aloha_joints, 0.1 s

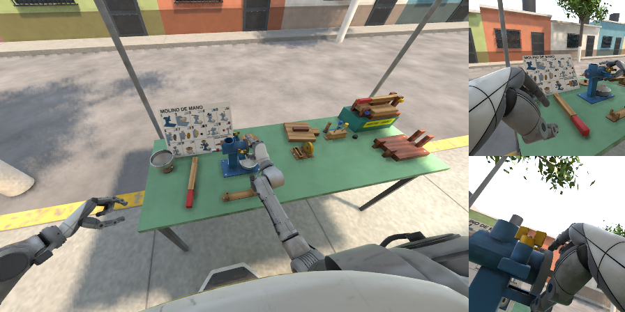R joints 3 4 -10 94 5 3 10, 684 -196 174, 84 27 -46, 50 -6 87, 64, tips 10 -4 134, 17 106 136, 7 47 80, -11 44 71. L joints -26 50 9 131 88 -37 0, 422 335 211, 17 -67 -72, -93 13 -35, 20, tips 14 -25 134, 17 -76 135, 7 -47 80, -10 -43 71. Torso joints 823. Base. Head -12 49. Camera 129 -13 759, 64 -13 -75, -20 -98 0
[-0.458, 0.873, 0.149, 2.283, 1.540, -0.641, -0.005, 0.19, 0.014, -0.025, 0.134, 0.017, -0.076, 0.135, 0.007, -0.047, 0.080, -0.010, -0.043, 0.071, 0.053, 0.062, -0.166, 1.637, 0.091, 0.048, 0.168, 0.62, 0.010, -0.004, 0.134, 0.017, 0.106, 0.136, 0.007, 0.047, 0.080, -0.011, 0.044, 0.071, 0.823, 0.000, 0.000, 0.000, -0.201, 0.852]

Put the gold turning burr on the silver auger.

[-0.457, 0.874, 0.149, 2.283, 1.542, -0.643, -0.004, 0.19, 0.014, -0.025, 0.134, 0.016, -0.075, 0.135, 0.007, -0.047, 0.080, -0.011, -0.043, 0.071, 0.016, 0.126, -0.167, 1.683, 0.114, 0.049, 0.204, 0.62, 0.009, -0.005, 0.134, 0.017, 0.106, 0.136, 0.007, 0.047, 0.080, -0.011, 0.044, 0.070, 0.823, 0.000, 0.000, 0.000, -0.200, 0.853]
